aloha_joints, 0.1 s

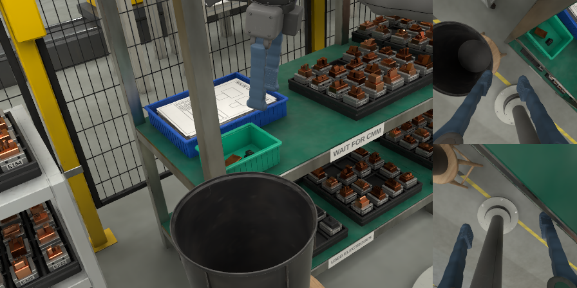R joints 107 19 -99 111 134 -97 97, 416 0 1025, 0 0 -100, 38 -93 0, 124. L joints 49 62 -54 107 99 -102 76, 520 361 872, 18 -3 -98, 10 -99 5, 47. Camera 215 961 1207, 48 -69 -54, -86 -50 -13
[0.856, 1.087, -0.941, 1.874, 1.737, -1.781, 1.333, 0.38, 1.875, 0.326, -1.733, 1.929, 2.338, -1.699, 1.693, 1.00]

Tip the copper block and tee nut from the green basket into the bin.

[0.752, 0.987, -0.938, 1.860, 1.492, -1.596, 1.203, 0.28, 1.875, 0.327, -1.732, 1.930, 2.338, -1.698, 1.692, 1.00]
